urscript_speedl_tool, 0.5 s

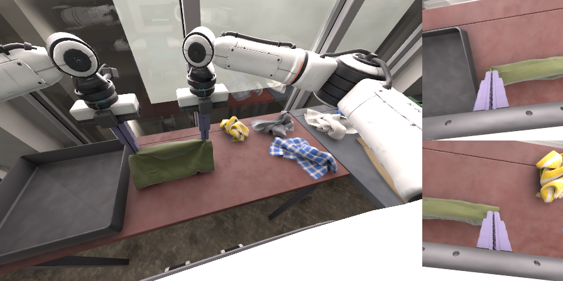R -23 350 331, 0 100 -1, 97 0 24, 2. L -244 348 277, 0 100 -1, 97 0 25, 2. Base. Head -14 49. Camera 1276, 0 75 66, 100 0 0

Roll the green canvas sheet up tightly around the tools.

speedl(in_tool([0.105, -0.001, 0.095, 0.00, 0.00, 0.00]), a=5) # right
rq_move(255) # right
speedl(in_tool([0.104, 0.000, 0.096, 0.00, 0.00, 0.00]), a=5) # left
rq_move(255) # left
set_base([0.000, 0.000, 0.000])
set_head([0.00, 0.00])
